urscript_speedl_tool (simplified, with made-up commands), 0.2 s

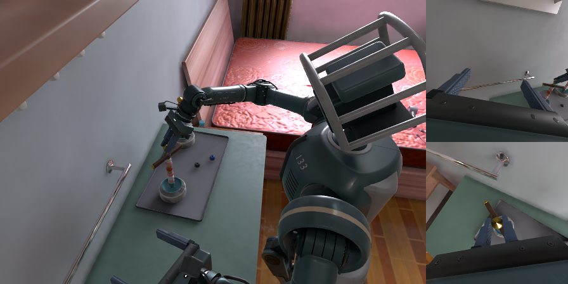R -167 720 764, -51 81 -30, -50 1 86, 23. L -134 532 263, -86 14 49, 51 16 85, 110. Base. Camera 1769, 0 68 74, 100 0 0

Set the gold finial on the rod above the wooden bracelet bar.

right: speedl(in_tool([-0.009, 0.000, 0.015, 0.00, 0.00, 0.00]), a=5)
right: rq_move(254)
left: speedl(in_tool([0.000, 0.000, 0.000, 0.00, 0.00, 0.00]), a=5)
left: rq_move(0)
set_base([0.000, 0.000, 0.00])
